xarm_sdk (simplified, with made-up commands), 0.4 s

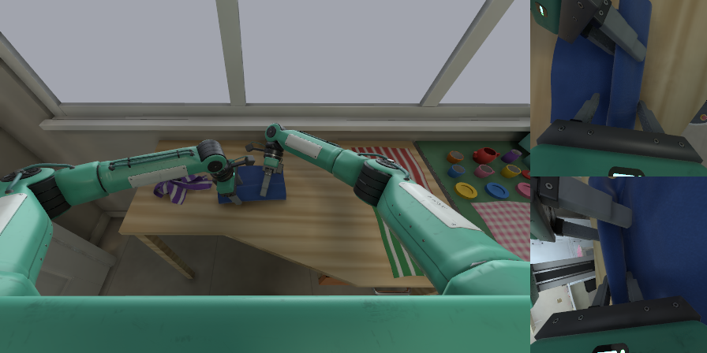R 546 5 768, -76 25 -60, 62 -1 -79, 27. L 548 93 770, 8 -26 -96, -100 -1 -9, 69. Base. Head 0 52. Camera 131 1 1395, 61 0 -79, 0 -100 0
right.set_servo_cartesian([546.1, 5.3, 768.1, -127.2, -8.4, 78.4])
right.set_gripper_position(210)
left.set_servo_cartesian([547.8, 93.4, 769.7, -174.9, -15.0, -90.8])
left.set_gripper_position(537)
base.move(0.0, 0.0, 0.0)
head.move(-0.1, 52.0)

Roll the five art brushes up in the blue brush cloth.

right.set_servo_cartesian([545.5, 5.5, 766.0, -127.3, -8.6, 78.4])
right.set_gripper_position(187)
left.set_servo_cartesian([546.0, 92.8, 767.7, -169.8, -15.0, -92.0])
base.move(0.0, -0.1, 0.0)
